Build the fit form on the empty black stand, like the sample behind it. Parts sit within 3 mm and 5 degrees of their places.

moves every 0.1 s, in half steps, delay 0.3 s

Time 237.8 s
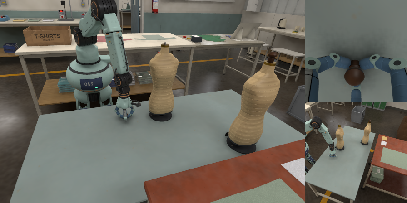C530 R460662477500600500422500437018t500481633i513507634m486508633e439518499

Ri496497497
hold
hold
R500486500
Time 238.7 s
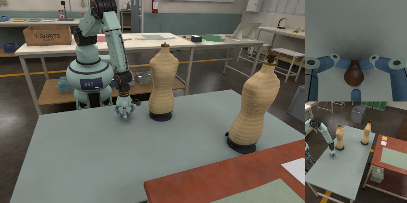C530 R461660477500600500422500437016t500481632i512507632m486508632e438516500

R510396499
R513396498
R515394497
R517396498
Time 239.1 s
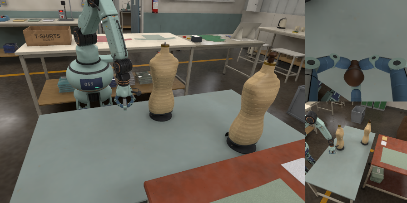C530 R461641476500600499422500437016t500481632i512507632m486508632e432502507

R520396498
R523398497
R525400496
R530396497
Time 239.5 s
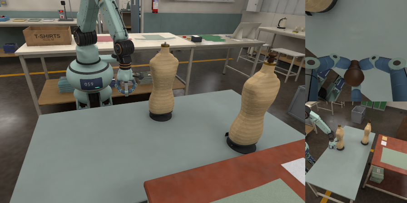C530 R464618476500600499422499437016t500481632i512507632m486508632e425490518

R532402498
R536400498
R538402499
R541404501
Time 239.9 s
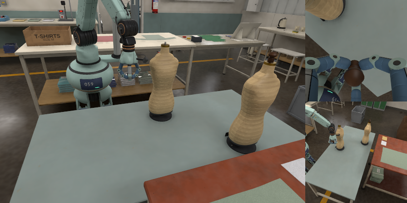C530 R470596475500600499422499437016t500481632i512507632m486508632e419483526

R546406501
R551410504
R556414507
R565416513
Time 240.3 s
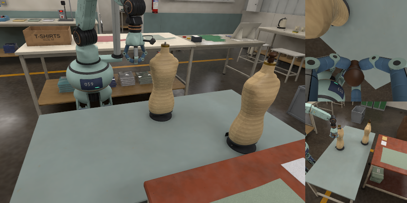C530 R478574475499600499422499437016t500481632i512507632m486508632e418480530

R571428521
R576444529
R579464535
R575484537m503496498
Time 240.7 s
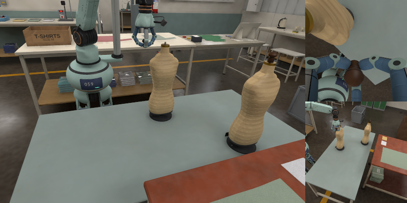C530 R490554477499600499422499438016t500481632i512507632m487508632e423482531

R560504533500500500500
R545516526
R525518517
R511516509
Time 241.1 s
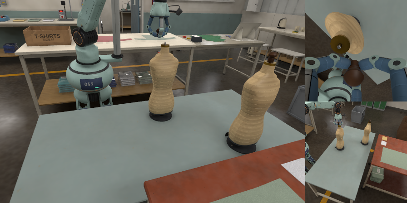C530 R507545484499600499422499438016t500481632i512507632m487508632e433487530

hold
hold
hold
R500502500
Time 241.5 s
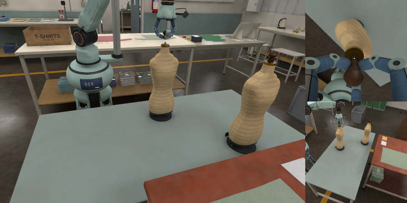C530 R513548488499600499422498438016t500481632i512507632m487508632e438490531

R501506498
R501510498
R498510499
R500510500
R500510500
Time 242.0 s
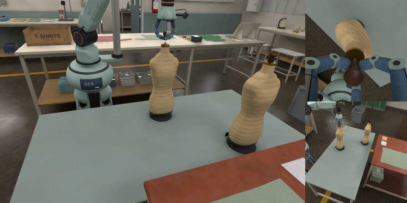C530 R513549488499600499422499438016t500481632i512507632m487508632e438490531

R500510500
R500510500
R500510500
R500510500
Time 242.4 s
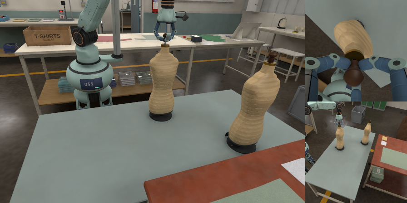C530 R513552488499600499422499438016t500481632i512507632m487508632e438490531

R500510500
R500510500
R500506500
Ri498497498
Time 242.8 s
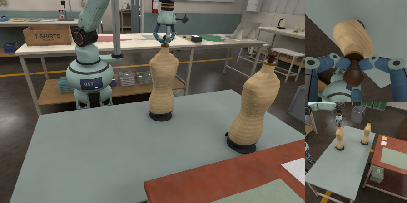C530 R513554488499600499422499438016t500481632i512507632m487508632e438490530

R500502500
hold
hold
Rt500502499i499499499m501498499
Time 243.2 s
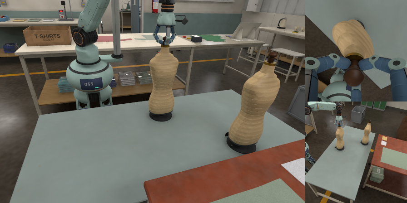C530 R513555488499600499422499438016t500481632i512507632m487508632e438490530

Rt500501500i499500500m501500500
Rt500498500i502501500m498501500
Rt500496500i504502500m496502500
Rt500490500i512507500m489506500
Rt500485505i518511505m483509505
Rt500489503i515509505m486508505
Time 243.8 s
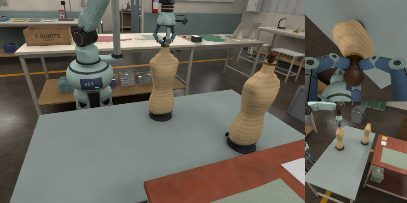C530 R513555488499600499422499438019t500479632i513507632m486509632e438490530

Rt500493503
Ri503502501
hold
R500494500t500501500
